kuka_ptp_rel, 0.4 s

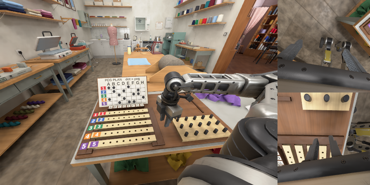R joints 84 91 -86 137 -91 88 -28, 278 -325 83, 0 0 -100, -96 26 0, 28. L joints -29 129 39 127 120 -74 55, 333 227 183, 0 0 -100, 0 -100 0, 110. Torso joints 345. Base. Head -36 33. Camera 112 -52 439, 68 -49 -55, -59 -81 0

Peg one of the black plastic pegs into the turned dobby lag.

R: PTP_REL {A1 0.01, A2 -0.05, A3 0.01, A4 0.01, A5 0.00, A6 0.03, A7 0.05}
SET_base({forward 0.0, left 0.0, turn_left -11.24})
